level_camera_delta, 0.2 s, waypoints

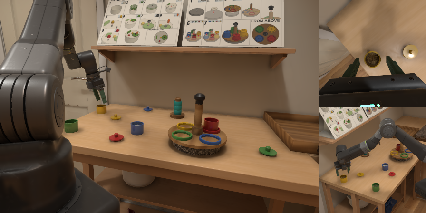R -315 231 1006, 21 96 17, 66 -1 -76, 74. Base. Camera 1168, 1 25 97, 100 -3 0

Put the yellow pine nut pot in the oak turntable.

R497501503500500500500 B500500500
